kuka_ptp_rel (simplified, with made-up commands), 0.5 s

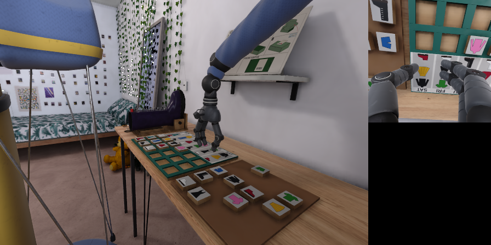R joints 78 51 -114 119 -63 -24 74, 548 -275 817, 3 0 -100, 15 99 0, 51, tips 0 -37 176, 15 36 178, -15 36 178. Torso joints 851. Camera -17 -719 1083, 66 71 -23, 74 -68 4

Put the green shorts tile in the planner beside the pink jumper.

PTP_REL {A1 1.49, A2 9.79, A3 -0.59, A4 -4.79, A5 4.44, A6 3.35, A7 -15.94}
GRIP(51.3)
